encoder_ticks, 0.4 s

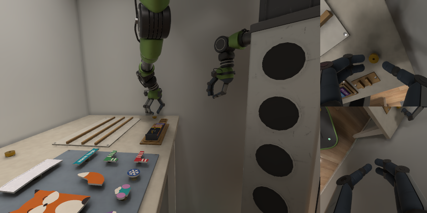R joints 1 -38 124 0 -94 -2, 277 -225 133, 53 0 -85, 85 0 53, 6, tips 0 -13 146, 12 11 147, -12 11 147. L joints -24 21 49 37 -54 104, 526 -31 20, -1 7 -100, 15 -99 -7, 35, tips 0 26 129, 12 -26 130, -12 -25 130. Torso joints 841. Base. Camera -231 466 218, 80 -57 -17, -58 -81 -3
2065,1614,3463,2045,979,2031,6,0,-13,146,12,11,147,-12,11,147,1772,2288,2602,2472,1428,3236,35,0,26,129,12,-26,130,-12,-25,130,841,0,0,2048

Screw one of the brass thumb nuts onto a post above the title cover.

2064,1614,3463,2045,979,2031,6,0,-13,146,12,10,146,-12,10,146,1774,2329,2486,2510,1480,3179,21,0,19,129,12,-18,130,-12,-18,130,841,0,0,2048
